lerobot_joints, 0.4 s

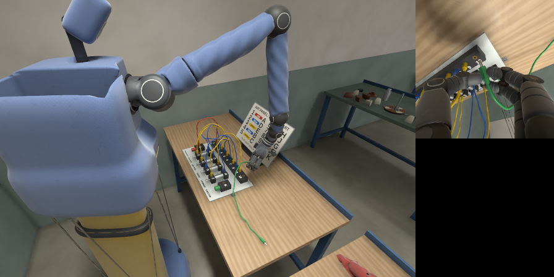R joints -32 123 -62 115 15 28 -56, 202 -690 1004, -1 44 -90, -96 26 14, 4, tips 0 -16 159, 15 12 161, -15 10 161. Torso joints 925. Base. Camera -715 -431 1847, 82 -1 -57, -3 -100 -2
{"j1.pos": -31.9, "j2.pos": 123.0, "j3.pos": -62.5, "j4.pos": 114.7, "j5.pos": 14.9, "j6.pos": 28.1, "j7.pos": -55.9, "grip.pos": 3, "thumb_x.pos": 0.0, "thumb_y.pos": -15.5, "thumb_z.pos": 159.4, "index_x.pos": 15.2, "index_y.pos": 11.6, "index_z.pos": 160.7, "middle_x.pos": -15.2, "middle_y.pos": 10.1, "middle_z.pos": 160.6, "t1.pos": 925.3, "forward.pos": 0.0, "left.pos": 0.0, "turn_left.pos": 0.0}

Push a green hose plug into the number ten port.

{"j1.pos": -36.0, "j2.pos": 117.1, "j3.pos": -53.6, "j4.pos": 112.0, "j5.pos": 10.8, "j6.pos": 27.5, "j7.pos": -53.4, "grip.pos": 0, "thumb_x.pos": 0.0, "thumb_y.pos": -13.6, "thumb_z.pos": 158.5, "index_x.pos": 15.2, "index_y.pos": 8.4, "index_z.pos": 160.0, "middle_x.pos": -15.2, "middle_y.pos": 8.7, "middle_z.pos": 159.4, "t1.pos": 926.8, "forward.pos": 0.0, "left.pos": 0.0, "turn_left.pos": 0.0}
